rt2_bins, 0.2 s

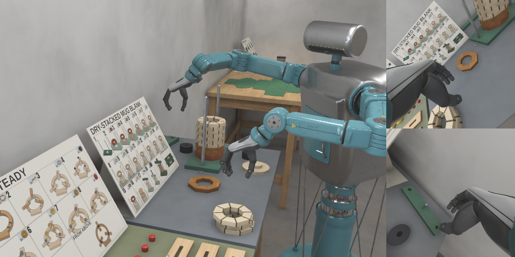R 656 -300 172, 0 0 -100, 91 -42 0, 41, tips 15 19 125, 21 75 125, 4 75 125. L 574 260 112, 0 -1 -100, -81 59 0, 42, tips 15 -18 124, 21 -75 125, 4 -75 125. Base. Camera 1036 1387 652, -25 -92 -31, -97 25 4

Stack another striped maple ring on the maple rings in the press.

0 128 128 128 128 128 128 146 128 128 128 128 128 128 128 128 128 134 164 117 128 128 136 144 128 128 128 128 128 128 128 128 128 128 128 128
